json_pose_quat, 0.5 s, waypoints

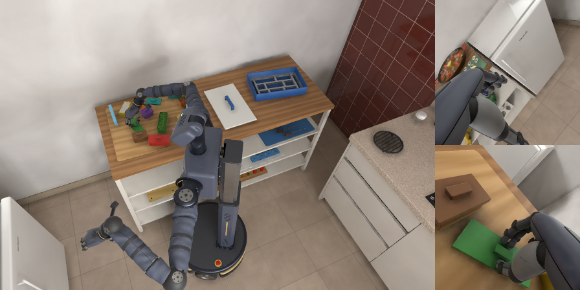R 559 -438 33, 0 0 -100, 68 73 0, 28, tips 15 25 124, 24 68 126, 6 68 125, -10 41 66, -21 39 59. L 417 414 242, 0 0 -100, -99 -15 0, 96, tips 15 12 123, 21 -106 124, 4 -106 125, -13 -107 122, -28 -104 102. Base. Camera -132 838 1572, 7 -60 -79, -99 -12 1
{"right": {"position": [0.559, -0.438, 0.033], "rotation": [0.002, 0.367, 0.930, 0.002], "gripper": 0.028, "thumb": [0.015, 0.025, 0.124], "index": [0.024, 0.068, 0.126], "middle": [0.006, 0.068, 0.125], "ring": [-0.010, 0.041, 0.066], "little": [-0.021, 0.039, 0.059]}, "left": {"position": [0.417, 0.414, 0.242], "rotation": [0.002, -0.758, 0.652, 0.000], "gripper": 0.096, "thumb": [0.015, 0.012, 0.123], "index": [0.021, -0.106, 0.124], "middle": [0.004, -0.106, 0.125], "ring": [-0.013, -0.107, 0.122], "little": [-0.028, -0.104, 0.102]}, "base": [0.000, 0.000, 0.000]}

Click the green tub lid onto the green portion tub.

{"right": {"position": [0.558, -0.438, 0.031], "rotation": [0.002, 0.366, 0.931, 0.001], "gripper": 0.014, "thumb": [0.016, 0.037, 0.121], "index": [0.023, 0.061, 0.124], "middle": [0.006, 0.062, 0.124], "ring": [-0.010, 0.041, 0.065]}, "left": {"position": [0.418, 0.414, 0.242]}}
